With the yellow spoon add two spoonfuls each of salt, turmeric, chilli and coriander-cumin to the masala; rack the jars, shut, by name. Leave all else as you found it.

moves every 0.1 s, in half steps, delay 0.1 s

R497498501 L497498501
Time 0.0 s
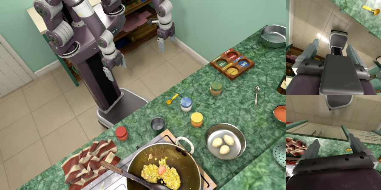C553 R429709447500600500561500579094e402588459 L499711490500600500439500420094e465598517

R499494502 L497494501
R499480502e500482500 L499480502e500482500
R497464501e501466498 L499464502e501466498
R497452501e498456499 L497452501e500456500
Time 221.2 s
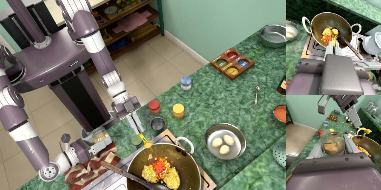C553 R429691349574527562567458439063e357633358 L467688342539555426421478442010e427599417

L496512470448458563500
L489504478441456571500
L490500481442458573500
L495498484444462574500
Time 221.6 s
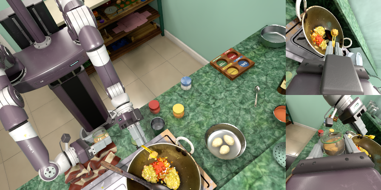C553 R429691349574526562567458439063e357633358 L467691335540543419463427443010e427607414

L500494487443464576500
L504492488440466577500
L507494492440468577500
L509494496441472579500
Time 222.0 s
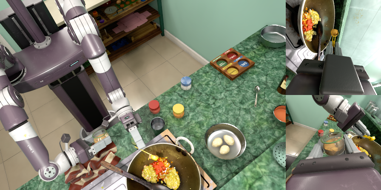C553 R429691349574526562567458439063e357633358 L467690332542531415518405474010e427611412

L512494499441476579500
L515496501439478579500
L519498503440480577500
L517502507447486569500
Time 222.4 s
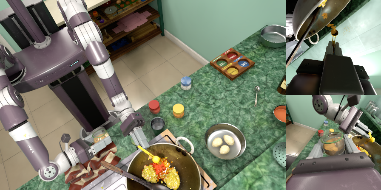C553 R429691349574526562567458439063e357633358 L471689331545515412574438527010e429620411

L514504508456490556500
L508502507473494533500
hold
hold
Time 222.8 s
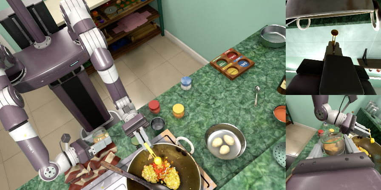C553 R429691349574526562567458439063e357633358 L473690332547506412586476544010e431625411

hold
hold
hold
hold
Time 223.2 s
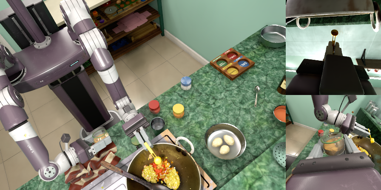C553 R429691349574526562567458439063e357633358 L473690332547506412586476544010e431625411

hold
hold
hold
hold
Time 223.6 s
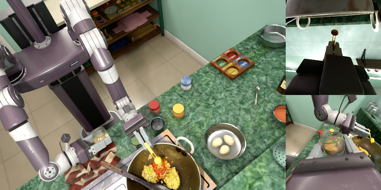C553 R429691349574526562567458439063e357633358 L473690332547506412586476544010e431625411

hold
L488492505522506471500
L475486509548510442500
L468486512558514427500
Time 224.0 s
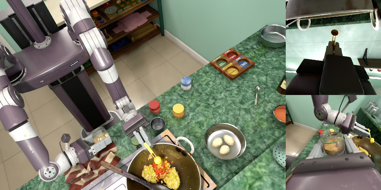C553 R429691349574526562567458439063e357633358 L472689332546510412582458538010e429620412

L469488515560520423500
L472492519561524421500
L474494522560526419500
L476492528559530421500
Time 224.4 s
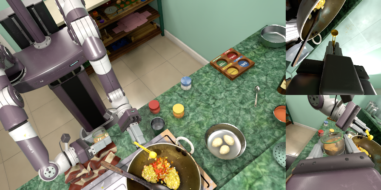C553 R429691349574526562567458439063e357633358 L465687336543525413545411496010e426609414

L476490535560534423500
L475486546560536423500
L475480555561540426500
L473472563561544429500
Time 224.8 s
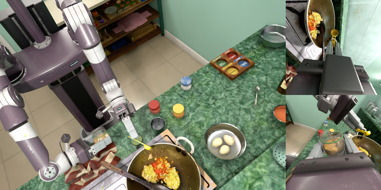C553 R429691349573526562567458439063e357633358 L460685344539541417483415450010e423597420

L474466570560546430500
L472460573561552433500
L467454573562556440500
L447450564563560455500
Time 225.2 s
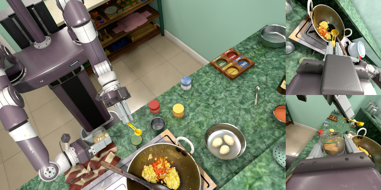C553 R429691349573526562567458439063e357633358 L454677359535558427428466439010e417580433

L425452550565558472500
L403460527560548494500
L389470503555538512500
L395482488551528514500
